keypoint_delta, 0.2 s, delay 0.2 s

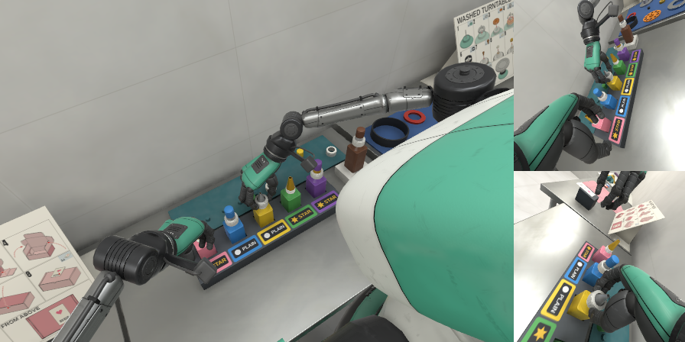R -49 649 476, 1 100 0, -89 1 -45, 27, tips 15 26 124, 24 68 125, 7 69 125, -10 40 61, -21 40 55. L -168 561 280, 0 100 0, -26 0 -97, 40, tips 14 -20 124, 24 -74 125, 6 -75 126, -10 -40 66, -21 -39 60. Base. Camera 776, -7 74 66, 100 10 0

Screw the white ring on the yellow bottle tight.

R501500501489500475509500522t502515496i499492498m500492497r500501496l500501497 L500500500500501504498501496t500500500i500500500m500500500r500500500l501500500 B500500500
